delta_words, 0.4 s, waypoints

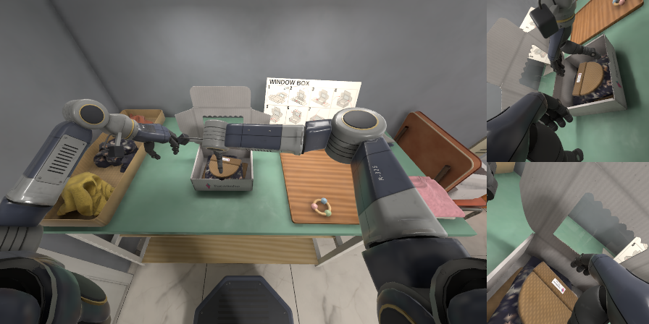R -79 473 439, 0 100 2, 2 -2 100, 96, tips 15 -20 118, 21 113 119, 4 114 121, -13 115 117, -28 110 98. L -272 421 409, -8 98 16, -87 0 -49, 43, tips 15 -18 125, 21 -76 126, 4 -76 126, -12 -76 122, -27 -78 110. Base. Head 0 49. Camera 587, 0 75 66, 100 0 0

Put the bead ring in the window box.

R right 51 up 14 near 17 tipnear 1 cw 2 close 5t500513506i500485506m500484505r500484505l500489507 L right 0 tipaway 0 close 1t500500500r500500500l500500500 B500500500
